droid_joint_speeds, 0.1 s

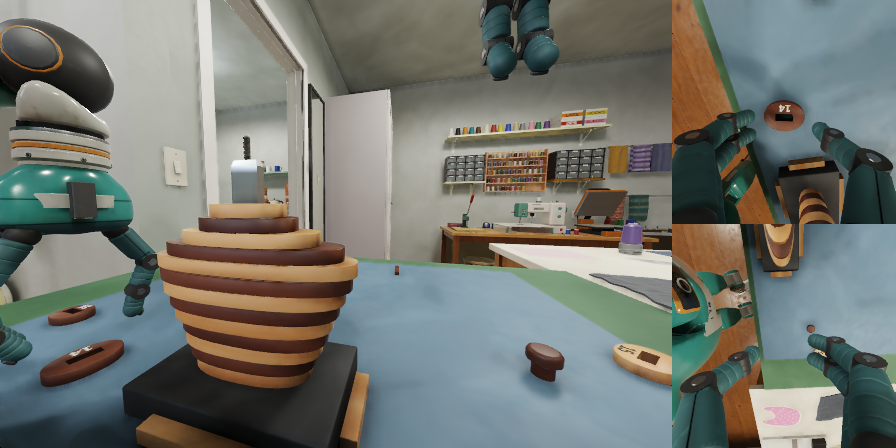R joints 152 70 -91 121 133 -89 94, 325 -119 1138, 1 -1 -100, 96 -26 1, 52, tips 0 -35 145, 12 34 146, -12 34 146. L joints 78 79 -50 123 -87 94 34, 409 254 921, -1 0 -100, 88 -48 -1, 62, tips 0 40 145, 12 -39 146, -12 -39 146. Torso joints 433. Base. Head 0 5. Camera 195 0 1034, 100 0 -9, 0 -100 0

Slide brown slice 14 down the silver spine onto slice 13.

[0.00, 0.00, 0.00, 0.00, 0.00, 0.00, 0.00, 0.59, 0.000, 0.000, 0.000, 0.000, 0.000, 0.000, 0.000, 0.000, 0.000, -0.11, -0.09, -0.08, -0.03, -0.18, -0.09, 0.00, 0.50, 0.000, 0.000, 0.000, 0.000, 0.000, 0.000, 0.000, 0.000, 0.000, 0.000, 0.000, 0.000, 0.00, 0.00, 0.00]
